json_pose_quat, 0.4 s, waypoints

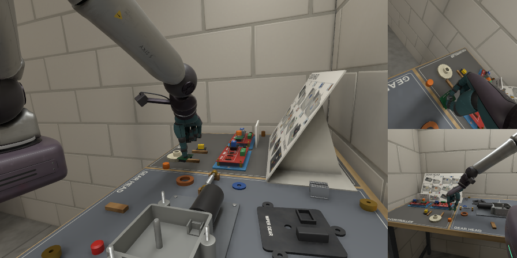R 420 -196 61, 0 0 -100, 84 54 0, 2, tips 15 35 125, 15 62 125, 6 44 64, -9 41 57, -21 41 52. Camera -50 -573 263, 79 57 -22, 57 -82 -7
{"arm": {"position": [0.420, -0.196, 0.061], "rotation": [0.002, 0.478, 0.878, -0.001], "gripper": 0.002, "thumb": [0.015, 0.035, 0.125], "index": [0.015, 0.062, 0.125], "middle": [0.006, 0.044, 0.064], "ring": [-0.009, 0.041, 0.057], "little": [-0.021, 0.041, 0.052]}}

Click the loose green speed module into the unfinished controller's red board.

{"arm": {"position": [0.471, -0.246, 0.099], "rotation": [0.002, 0.440, 0.898, -0.001], "gripper": 0.000, "thumb": [0.017, 0.051, 0.119], "index": [0.018, 0.046, 0.121], "middle": [0.006, 0.045, 0.063], "ring": [-0.010, 0.042, 0.057], "little": [-0.022, 0.042, 0.051]}}
